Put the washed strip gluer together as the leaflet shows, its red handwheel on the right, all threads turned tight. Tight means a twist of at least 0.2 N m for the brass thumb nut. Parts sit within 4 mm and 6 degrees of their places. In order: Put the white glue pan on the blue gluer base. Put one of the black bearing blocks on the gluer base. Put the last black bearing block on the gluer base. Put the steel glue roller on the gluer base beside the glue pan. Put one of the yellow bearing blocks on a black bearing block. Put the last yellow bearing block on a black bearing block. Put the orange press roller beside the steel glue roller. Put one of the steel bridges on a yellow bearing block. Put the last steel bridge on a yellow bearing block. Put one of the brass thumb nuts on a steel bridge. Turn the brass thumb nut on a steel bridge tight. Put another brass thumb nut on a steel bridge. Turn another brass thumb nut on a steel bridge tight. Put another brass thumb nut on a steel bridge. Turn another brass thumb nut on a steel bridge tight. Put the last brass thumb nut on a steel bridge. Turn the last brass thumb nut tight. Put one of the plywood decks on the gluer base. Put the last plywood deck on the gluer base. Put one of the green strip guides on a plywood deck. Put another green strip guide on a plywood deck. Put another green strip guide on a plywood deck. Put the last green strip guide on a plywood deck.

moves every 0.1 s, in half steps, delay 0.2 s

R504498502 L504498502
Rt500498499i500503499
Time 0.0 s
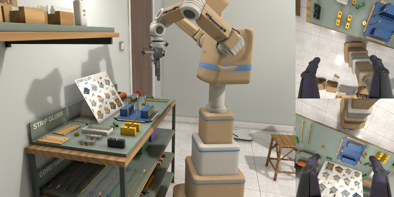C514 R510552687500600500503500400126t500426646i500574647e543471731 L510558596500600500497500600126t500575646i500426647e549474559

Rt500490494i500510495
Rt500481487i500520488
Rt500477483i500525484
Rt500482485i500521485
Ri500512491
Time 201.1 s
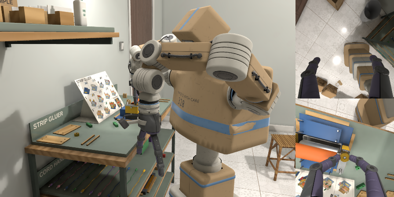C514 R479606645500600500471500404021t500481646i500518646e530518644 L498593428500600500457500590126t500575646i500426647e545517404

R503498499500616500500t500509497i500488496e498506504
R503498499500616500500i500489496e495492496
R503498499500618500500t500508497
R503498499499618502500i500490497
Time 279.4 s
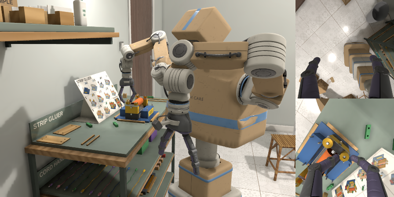C514 R465605649500600500417500445028t500478646i500523646e516512643 L519593427500600500440500580126t500575646i500426647e570517414

R503498499500384500500t500499500i500501500
R503498499500384500500t500499500
R504496500500384500500t500498500
R504496500500384500500
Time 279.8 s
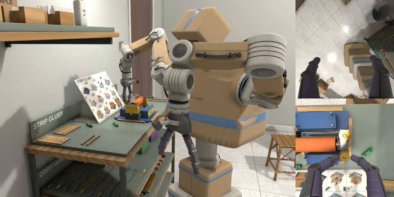C514 R465605649500600500485500401030t500477646i500523646e514509640 L519593427500600500440500580126t500575646i500426647e570517414

R503496499499384502500
R503498499499384502500
R504498500500384500500
R504496502500384500500
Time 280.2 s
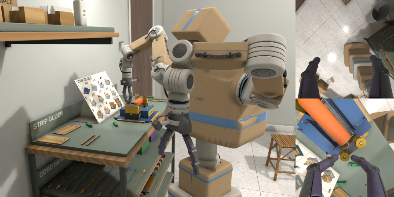C514 R465605649500600500564500423032t500475646i500524646e513506638 L519593427500600500440500580126t500575646i500426647e570517414

R502496501500386500500
R502496501499386502500
R503498499499386502500e494492493
R504496500499382502500e496498498
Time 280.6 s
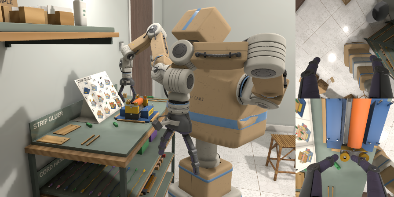C514 R465605649500600500600500495032t500475646i500524646e511503635 L519593427500600500440500580126t500575646i500426647e570517414

R504496502500384500500e498500499
R502496501500384500500e498500499
R503498499500384500500e497500501
R503498499499384502500e497500501
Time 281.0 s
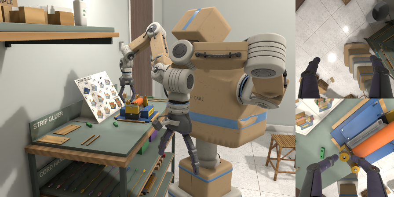C514 R465605650500600500570500572032t500475646i500524646e511502634 L519593428500600500440500580126t500575646i500426647e570518414

R502498501499384502500e498500499
R502496501500394500500t500504500i500495500e496500498
R503498499500430500500
hold
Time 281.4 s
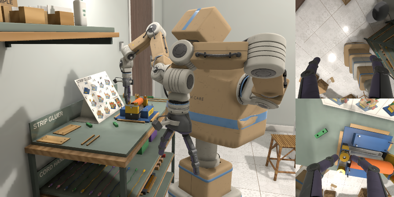C514 R465605650500600500496500600031t500476646i500523646e510502634 L519593428500600500440500580126t500575646i500426647e570517414

Ri500496499
Rt500510497i500485495
Rt500518493i500474488
Rt500519492i500472487
R503498499500508500500t500516494i500476490
R502498501500548500500t500513495i500479491
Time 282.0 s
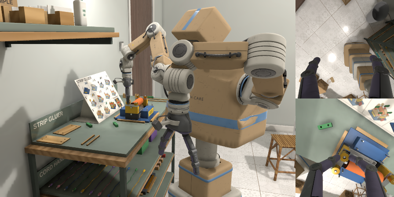C514 R465605650500600500484500599019t500481645i500517646e510502634 L519593428500600500440500580126t500575646i500426647e570517414

R502498501500594500500t500512496i500481493
R503498499502618501500t500511496i500483493
R503498499502622501500t500510497i500484494
R503498499500624500500t500509497i500486495
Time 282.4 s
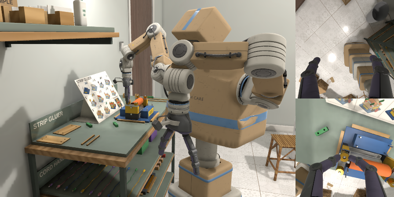C514 R465605650500600499528501596019t500481645i500517646e512504636 L519593427500600500440500580126t500575646i500426647e570517414

R502498501500626500500i500487495
R503498499500624500500t500508498i500488496
R503498499500622500500e507522519
R502498501500622500500t500507498i500489496
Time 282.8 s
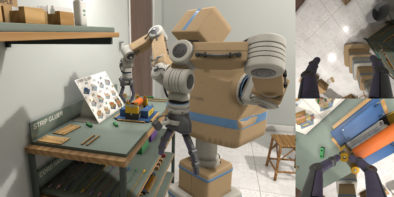C514 R465605649500600500592500538020t500481645i500517646e514507639 L519593427500600500440500580126t500575646i500426647e570517414

R502498501501624498500t500506498i500490497
R503498499501622498500t500505498i500491497
R503498499500624500500t500504499i500492498
R502498501500622500500i500493498
